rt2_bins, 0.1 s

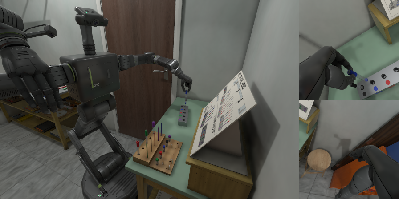R 369 -361 437, 0 0 -100, 100 0 0, 96, tips 15 -12 123, 21 106 124, 4 106 125, -13 107 122, -28 104 102. L 414 486 200, 7 2 -100, -93 -36 -7, 1, tips 15 -35 124, 16 -58 125, 7 -45 62, -10 -43 56, -22 -42 51. Base. Camera 797 -464 589, -56 72 -42, 79 61 -2

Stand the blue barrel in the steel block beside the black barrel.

0 128 128 128 128 128 128 0 128 128 128 128 128 128 128 128 128 128 128 128 128 128 128 129 128 128 128 128 128 255 129 128 129 128 128 128 128 128 128 128 128 128 128 128 128 128 128 128
